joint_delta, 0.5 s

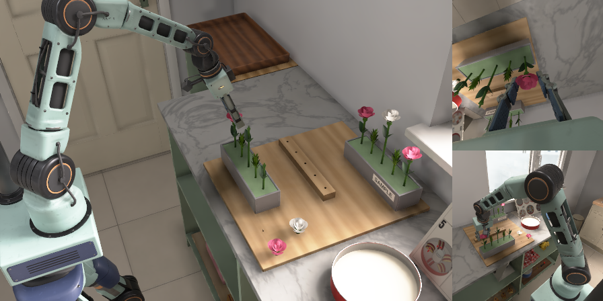R joints -38 26 -20 102 2 35 22, 567 177 191, 33 -1 -94, 3 100 0, 47. Torso joints 399. Base. Camera 157 -935 1042, 25 73 -64, 93 -36 -6

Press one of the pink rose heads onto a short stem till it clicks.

R500486500492498526499491 T499
